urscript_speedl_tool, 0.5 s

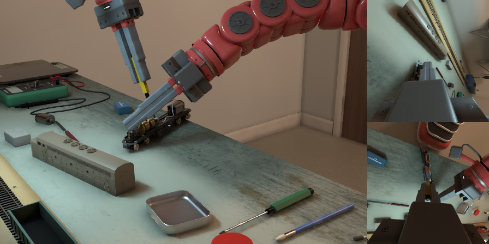R -82 184 803, 29 95 -14, 69 -31 -66, 10. L -91 240 711, -78 57 -27, -61 -78 11, 0. Camera 1140, -1 32 95, 100 3 0

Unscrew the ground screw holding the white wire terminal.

speedl(in_tool([0.000, -0.001, 0.001, 0.00, 0.00, 0.48]), a=5) # right
rq_move(253) # right
speedl(in_tool([0.000, 0.000, 0.000, 0.00, 0.00, 0.00]), a=5) # left
rq_move(255) # left
